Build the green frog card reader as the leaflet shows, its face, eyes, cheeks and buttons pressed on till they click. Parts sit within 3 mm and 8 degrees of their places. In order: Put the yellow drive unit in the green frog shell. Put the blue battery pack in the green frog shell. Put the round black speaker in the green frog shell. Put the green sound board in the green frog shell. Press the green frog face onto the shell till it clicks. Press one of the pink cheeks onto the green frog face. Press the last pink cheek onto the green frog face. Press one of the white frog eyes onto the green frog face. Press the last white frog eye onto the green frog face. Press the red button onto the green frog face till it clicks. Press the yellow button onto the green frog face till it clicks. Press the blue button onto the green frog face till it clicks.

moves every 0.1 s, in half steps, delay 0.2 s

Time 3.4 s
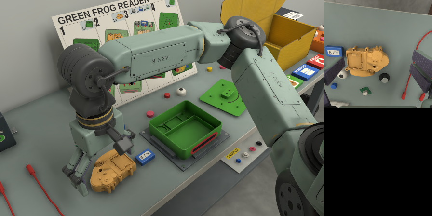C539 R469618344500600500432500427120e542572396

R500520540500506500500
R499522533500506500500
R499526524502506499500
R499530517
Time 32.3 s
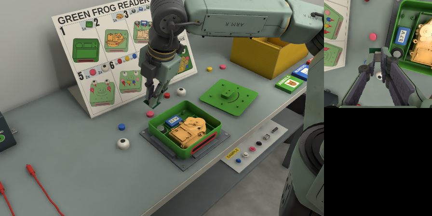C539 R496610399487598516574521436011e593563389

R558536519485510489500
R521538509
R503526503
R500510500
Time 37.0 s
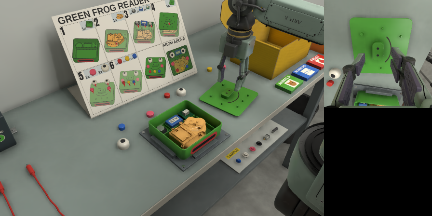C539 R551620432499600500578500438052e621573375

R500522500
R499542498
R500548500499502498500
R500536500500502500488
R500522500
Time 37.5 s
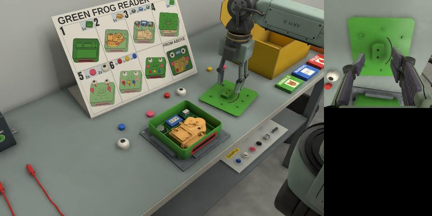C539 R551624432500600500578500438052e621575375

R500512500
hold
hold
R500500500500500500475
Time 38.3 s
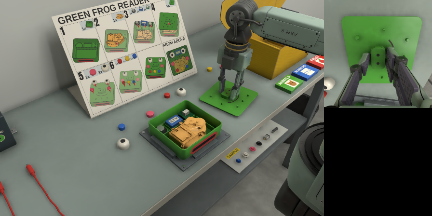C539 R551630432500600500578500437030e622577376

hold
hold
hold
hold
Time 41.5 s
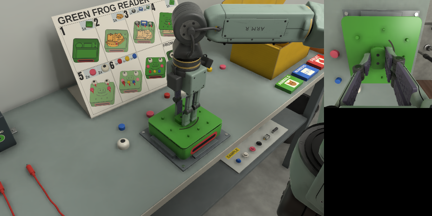C539 R513618390500600500566500425027e603563384

hold
R500502500500500500500
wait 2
R500508500
R500514500
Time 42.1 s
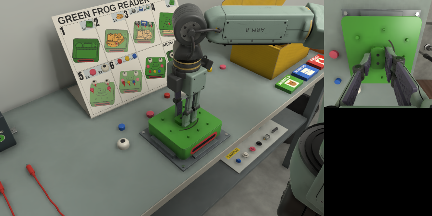C539 R513619390500600500566500425027e603563384

R500518500
R500524500
hold
hold
hold
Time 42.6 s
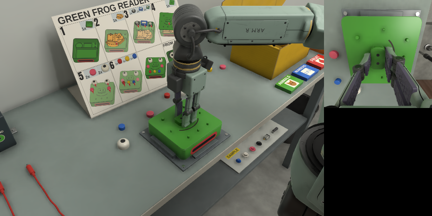C539 R513619390500600500566500425027e603563384

R500512500
R500502500500500500510
R500500500500500500509
hold
hold
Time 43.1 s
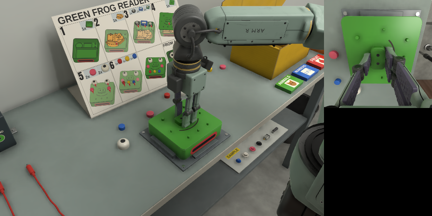C539 R513619390500600500566500425031e603563384

hold
hold
R500484500
R498468501501498502509
R494452505512488505500
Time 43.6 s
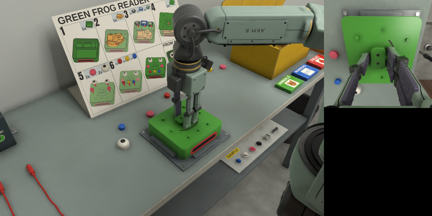C539 R513619390500600500566500425036e603563384

R488448513524476513500
R478460521538462517500e522506489
R472478526547452518500
R465494530551444514500
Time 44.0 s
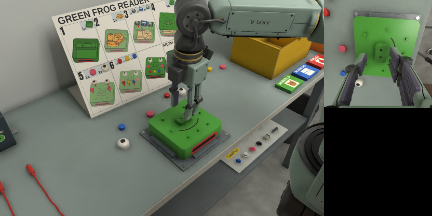C539 R511611391495600508572509431045e604560382

R463500531551442507500
R460506534546438498500
R459512535539436488500
R459518535537436482500
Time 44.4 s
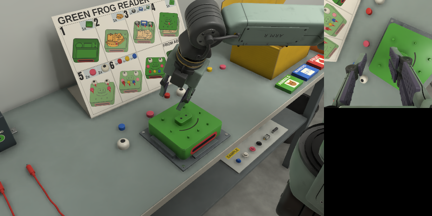C539 R505608397477591536589535470045e608565382

R459522535536436477500
R462526532537436476500
R465532530539440475500
R473540523536452480500
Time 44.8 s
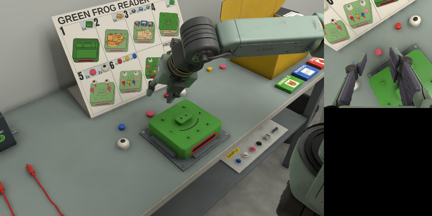C539 R496611404468582547594525521045e606567384

R482542516528466487500
R491530508516482494500
R497512503506494498500
R500502500
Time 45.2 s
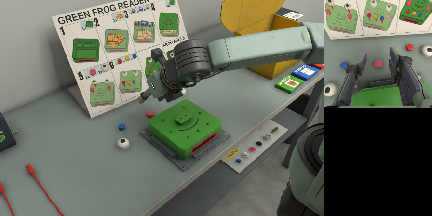C539 R490619409461575554582502556045e604570386

hold
R501502502496500498500
R500510506474500482500
R498518507452502465500
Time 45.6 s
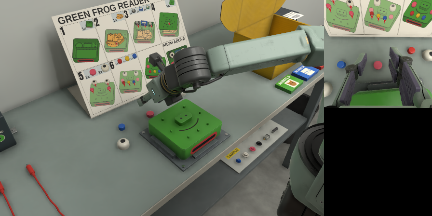C539 R490620409460574555581500559045e604570386

R494524505438502455500
R496528501437500457500
R499528498444498461500
R500530497454500468500
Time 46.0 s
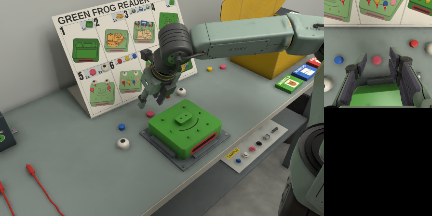C539 R490623410478592532581499558045e594567390

R499530498474500482500
R500528500491500492489
R501518502
R500510500500500500465
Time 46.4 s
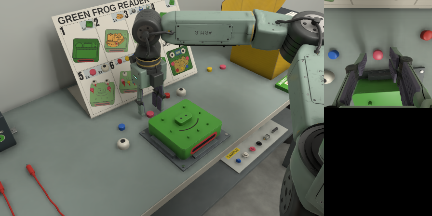C539 R489629410499600500581500559045e579570396

hold
hold
hold
hold
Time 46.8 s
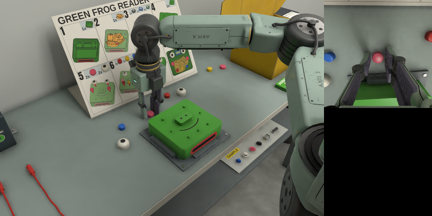C539 R489632410500600499581500559024e579571396

hold
hold
hold
hold
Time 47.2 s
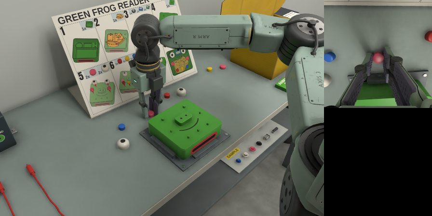C539 R489632410500600500581500559021e579571396

hold
R500480500500502500500
R502458496500506500500
R505430488502526499500
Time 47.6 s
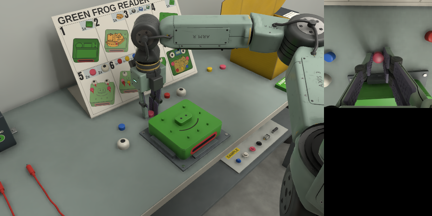C539 R489632410500600500581500559021e579571396

R512418474502548499500e511456482
R524420451500564500500e524474485
R536438428498574501500e538476480
R543466408497578500500e544488481
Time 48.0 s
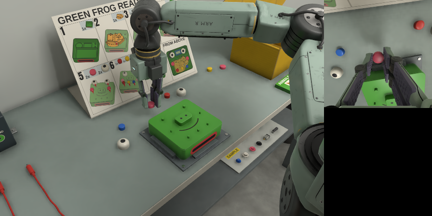C539 R490620407500600501590500544021e580564394

R545488402499576498500e544490481
R543506406499566498500e541498483
R538512421497552500500e533512493
R524524448497530500500e518524503
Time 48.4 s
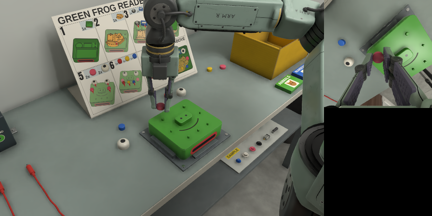C539 R499611390499600501600501492021e589561390

R512530477e508522506
R502522493
hold
R500502500500500500500
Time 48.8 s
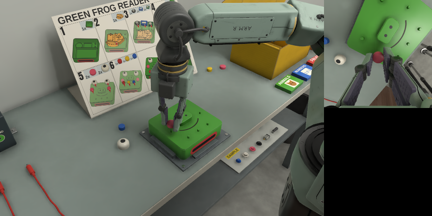C539 R504615379500600501595500468021e593564389

hold
hold
hold
R500504500
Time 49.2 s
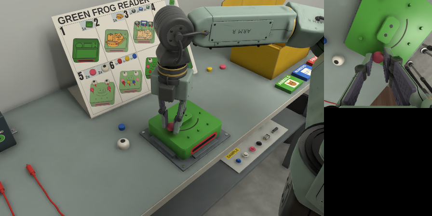C539 R504616379500600500595500468021e594564389

R500508500
R500512500
R500512500
R500510500
R499510498
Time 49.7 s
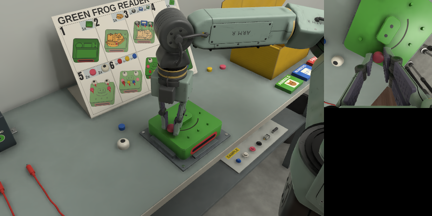C539 R504617379500600500595500468021e594565390

R500514500
R500516500
R500518500
R500522500
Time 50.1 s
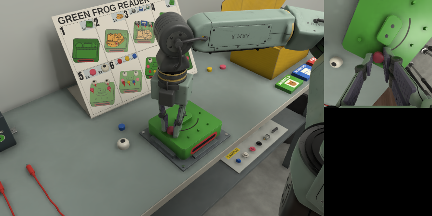C539 R504619379500600500595500468021e593565390

R500524500
hold
hold
R500512500
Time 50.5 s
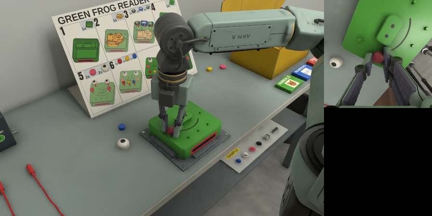C539 R504619379500600501595501468021e594565390

R500502500499500498510
R500500500499500498508
hold
hold
hold
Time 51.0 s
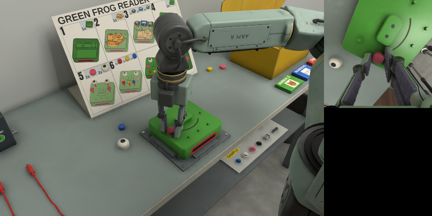C539 R504620379500600500595500468029e593565390

hold
R500488500
R501474502501500502471
R506456513503498503500
R516448531508492504500
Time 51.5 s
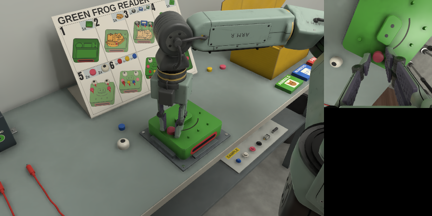C539 R504618379500600500595500468029e593565390

R532458562521476506500
R544476586535460510500e566532478
R549492595543448508500
R549500595549444503500
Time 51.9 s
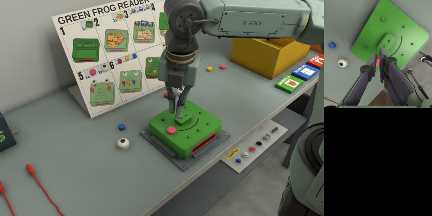C539 R508609388496599510598506479002e598563387

R546506592553444497500
R545508590553446492500
R546508592554446483500
R548508593550448473500
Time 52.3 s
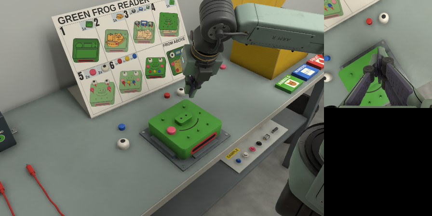C539 R518609407484591539598508521000e614573381

R552510595546450464500
R553510599539450456500
R553512599531452450500
R555512602524452445500
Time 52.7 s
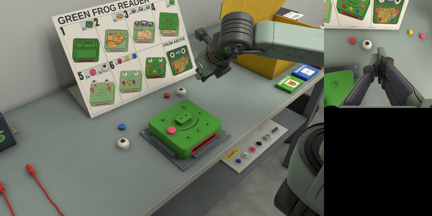C539 R528611427483577561582477552000e625579373

R557512604517450443500
R559512607516450442500
R558514608520450446500
R557516607527450451500
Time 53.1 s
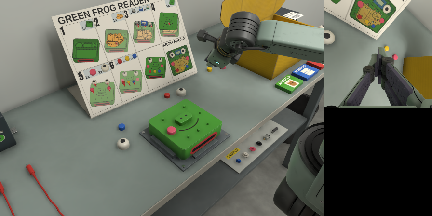C539 R539613448489573568544442569000e628577369

R558522605530454458500
R553530597530462467500
R538540573523476481500
R522544544513488491500
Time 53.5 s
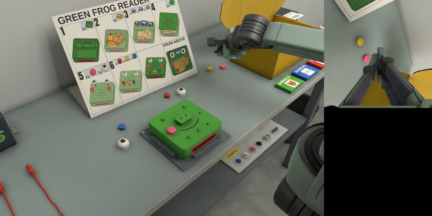C539 R551616470487563577500423564000e630578367

R508532519
R501514507502498499500
hold
hold
